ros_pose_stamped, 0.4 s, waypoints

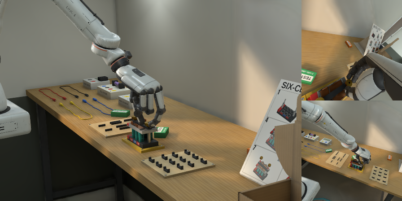R 507 -342 102, 1 -1 -100, 48 -87 1, 21, tips 21 45 176, 33 88 178, 9 87 177, -14 57 94, -30 55 84. Camera -331 -1728 567, 51 83 -24, 85 -53 -3
pose: {position: {x: 0.5067, y: -0.3422, z: 0.1020}, orientation: {x: 0.968, y: 0.250, z: 0.003, w: 0.005}}
gripper: {position: 0.0207}
thumb: {thumb_x: 0.0211, thumb_y: 0.0451, thumb_z: 0.1761}
index: {index_x: 0.0335, index_y: 0.0876, index_z: 0.1778}
middle: {middle_x: 0.0090, middle_y: 0.0866, middle_z: 0.1772}
ring: {ring_x: -0.0137, ring_y: 0.0572, ring_z: 0.0936}
little: {little_x: -0.0302, little_y: 0.0554, little_z: 0.0842}

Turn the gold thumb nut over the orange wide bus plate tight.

pose: {position: {x: 0.5071, y: -0.3409, z: 0.1023}, orientation: {x: 0.999, y: 0.044, z: 0.005, w: 0.001}}
gripper: {position: 0.0034}
thumb: {thumb_x: 0.0220, thumb_y: 0.0510, thumb_z: 0.1744}
index: {index_x: 0.0330, index_y: 0.0843, index_z: 0.1771}
middle: {middle_x: 0.0090, middle_y: 0.0841, middle_z: 0.1765}
ring: {ring_x: -0.0136, ring_y: 0.0571, ring_z: 0.0865}
little: {little_x: -0.0287, little_y: 0.0565, little_z: 0.0772}
